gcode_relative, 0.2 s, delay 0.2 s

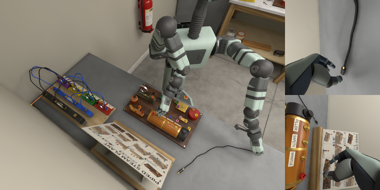R 446 -250 201, 2 -56 -83, 99 -11 10, 14, tips 12 21 105, 13 58 105, 6 36 62, -8 34 56. L 670 313 39, 21 60 -77, -94 33 1, 17, tips 13 -19 105, 13 -60 106, 6 -37 62, -8 -33 55. Base. Camera 803 -327 994, -52 0 -86, 7 100 -5

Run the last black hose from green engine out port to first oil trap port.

T1 G91 G1 X0.4 Y0.3 Z-0.1
T2 G91 G1 X-0.9 Y-22.0 Z-0.8 A0.0 B0.0 C-1.3 S16.8
M100 (base) 6.3 8.8 1.3
